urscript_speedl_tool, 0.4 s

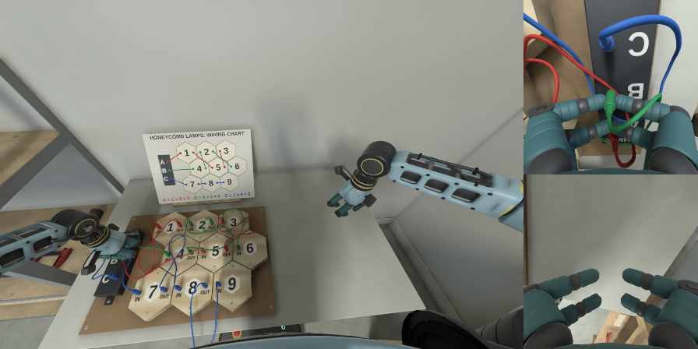R 271 500 296, 1 100 -2, 91 0 42, 25, tips 18 -20 109, 19 21 109, -19 20 109, -19 -19 109. L -465 629 201, 0 100 1, -100 0 -3, 5, tips 19 10 107, 19 -11 108, -19 -5 109, -19 5 109. Base. Head -5 48. Camera 672, 0 74 67, 100 0 0

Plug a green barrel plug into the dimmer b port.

speedl(in_tool([0.001, -0.001, 0.000, 0.00, 0.00, 0.00]), a=5) # right
rq_move(199) # right
set_thumb([0.000, 0.000, 0.000]) # right
set_index([0.000, 0.000, 0.000]) # right
set_middle([0.000, 0.000, 0.000]) # right
set_ring([0.000, 0.000, 0.000]) # right
speedl(in_tool([0.002, 0.000, -0.016, 0.00, 0.00, 0.00]), a=5) # left
rq_move(255) # left
set_thumb([0.000, 0.000, 0.000]) # left
set_index([0.000, 0.000, 0.000]) # left
set_middle([0.000, 0.000, 0.000]) # left
set_ring([0.000, 0.000, 0.000]) # left
set_base([0.000, 0.000, 0.000])
set_head([0.00, 0.00])
